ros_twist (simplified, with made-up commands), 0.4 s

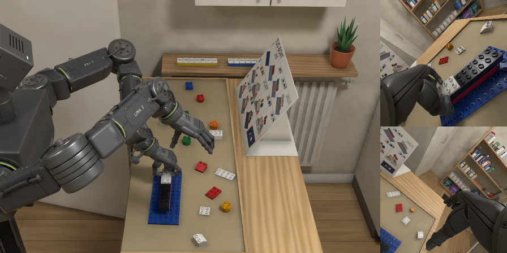R 536 -10 331, 0 0 -100, 100 0 0, 81, tips 13 -10 103, 18 89 104, 3 90 105, -11 90 102, -24 88 86. L 459 143 56, 0 0 -100, -100 3 0, 17, tips 14 -19 90, 14 -58 92, 6 -38 52, -9 -36 47, -18 -35 43. Base. Camera 529 -953 1172, 0 77 -64, 100 1 1

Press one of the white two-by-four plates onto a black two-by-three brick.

right_twist: {linear: {x: 0.001, y: -0.001, z: 0.000}, angular: {x: 0.00, y: 0.00, z: 0.00}}
right_gripper: {position: 0.081}
right_thumb: {thumb_x: 0.000, thumb_y: 0.000, thumb_z: 0.000}
right_index: {index_x: 0.000, index_y: 0.000, index_z: 0.000}
right_middle: {middle_x: 0.000, middle_y: 0.000, middle_z: 0.000}
right_ring: {ring_x: 0.000, ring_y: 0.000, ring_z: 0.000}
right_little: {little_x: 0.000, little_y: 0.000, little_z: 0.000}
left_twist: {linear: {x: -0.002, y: 0.000, z: 0.006}, angular: {x: 0.00, y: 0.00, z: 0.00}}
left_gripper: {position: 0.017}
left_thumb: {thumb_x: 0.001, thumb_y: 0.026, thumb_z: 0.010}
left_index: {index_x: -0.004, index_y: -0.031, index_z: 0.012}
left_middle: {middle_x: 0.000, middle_y: 0.000, middle_z: 0.000}
left_ring: {ring_x: 0.000, ring_y: 0.000, ring_z: 0.000}
left_little: {little_x: 0.000, little_y: 0.000, little_z: 0.000}
cmd_vel: {linear: {x: 0.000, y: 0.000}, angular: {z: 0.000}}
